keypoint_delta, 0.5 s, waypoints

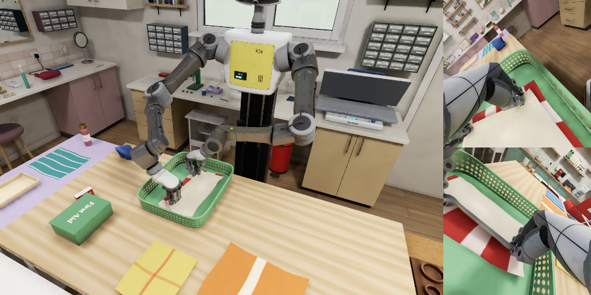R -180 763 765, 0 100 0, 91 0 -41, 0, tips 16 35 133, 24 48 134, 5 51 135, -11 51 132. L -101 761 945, 0 100 0, 91 0 -41, 0, tips 17 -41 135, 26 -53 135, 5 -52 136, -11 -51 131. Base. Camera 1658, 1 55 83, 100 -2 0

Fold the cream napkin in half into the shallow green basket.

R489496504481500508517501492t500498501i500522502m502518500r500517500 L491497506520501491478500509t498511499i499482499m502482500r500483500 B500500500
